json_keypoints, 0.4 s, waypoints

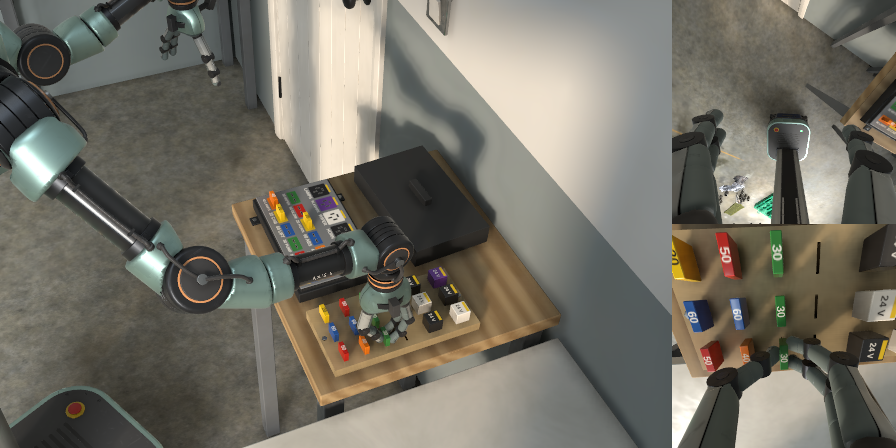R 447 -607 24, 4 -2 -100, 89 -45 5, 4, tips 0 -11 145, 12 10 146, -12 9 147. L 617 69 196, 0 0 -100, 0 -100 0, 126, tips 0 75 145, 12 -74 147, -12 -74 147. Base. Camera -318 -1155 1243, 53 46 -71, 66 -75 1
{"right": {"points": [441.9, -604.2, 144.0, 436.7, -601.8, 23.6, 457.9, -612.3, 24.8], "thumb": [0.0, -11.1, 145.2], "index": [11.5, 10.1, 146.1], "middle": [-11.5, 9.3, 146.6]}, "left": {"points": [617.4, 68.9, 315.5, 617.2, -4.0, 195.4, 617.1, 142.1, 195.7], "thumb": [0.0, 75.1, 145.4], "index": [11.5, -74.1, 146.5], "middle": [-11.5, -74.1, 146.5]}, "base": [0.0, 0.0, 0.000]}

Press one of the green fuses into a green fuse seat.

{"right": {"points": [446.5, -577.6, 188.6, 443.6, -576.0, 68.2, 461.5, -584.9, 69.3], "thumb": [0.0, 29.8, 112.7], "index": [11.5, -22.5, 125.5], "middle": [-11.5, -24.4, 124.8]}, "left": {"points": [617.2, 69.0, 315.6, 617.0, -3.9, 195.5, 617.0, 142.2, 195.6]}, "base": [0.1, 0.1, 0.000]}
